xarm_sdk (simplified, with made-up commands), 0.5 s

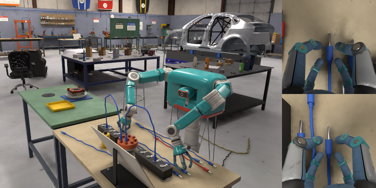R 496 -274 33, 0 -52 -86, -70 61 -37, 37, tips 0 -25 123, 25 0 123, 0 26 123, -25 0 123. L 503 386 35, 0 53 -85, 72 60 37, 37, tips 0 25 123, 26 0 123, 0 -26 123, -25 0 123. Base. Camera 1433 1184 803, -58 -76 -28, -80 60 2
right.set_servo_cartesian([495.7, -274.3, 33.4, -156.7, -21.3, -140.0])
right.set_gripper_position(247)
right.move_thumb(0.0, -24.6, 123.1)
right.move_index(25.4, 0.0, 122.8)
right.move_middle(0.0, 25.5, 123.0)
right.move_ring(-24.9, 0.0, 123.3)
left.set_servo_cartesian([502.5, 385.6, 34.7, 156.7, -22.1, 139.0])
left.set_gripper_position(249)
left.move_thumb(0.0, 24.8, 122.8)
left.move_index(26.3, 0.0, 123.1)
left.move_middle(0.0, -25.6, 122.7)
left.move_ring(-24.6, 0.0, 123.1)
base.move(0.0, 0.0, 0.0)

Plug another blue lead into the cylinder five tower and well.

right.set_servo_cartesian([495.9, -279.7, 15.7, -156.6, -21.3, -139.9])
right.set_gripper_position(233)
right.move_thumb(0.0, -24.2, 123.2)
right.move_index(23.5, 0.0, 123.5)
right.move_middle(0.0, 23.8, 123.4)
right.move_ring(-23.7, 0.0, 123.0)
left.set_servo_cartesian([502.6, 389.9, 16.5, 156.5, -21.9, 138.7])
left.set_gripper_position(231)
left.move_thumb(0.0, 23.6, 123.1)
left.move_index(23.9, 0.0, 123.0)
left.move_middle(0.0, -24.0, 122.9)
left.move_ring(-23.6, 0.0, 123.0)
